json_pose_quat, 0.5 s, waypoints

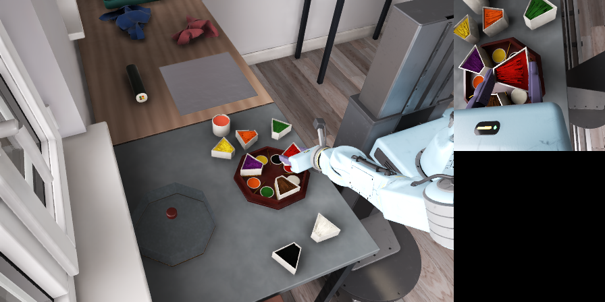R -158 -332 77, -82 -9 -57, -10 99 -1, 57. Base. Camera 384 -785 865, -60 24 -76, 37 93 1
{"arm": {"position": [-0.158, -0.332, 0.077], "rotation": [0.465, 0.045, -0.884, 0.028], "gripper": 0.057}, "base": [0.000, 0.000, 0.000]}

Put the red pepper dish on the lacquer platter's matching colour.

{"arm": {"position": [-0.157, -0.330, 0.051], "rotation": [0.465, 0.035, -0.884, 0.023], "gripper": 0.050}}
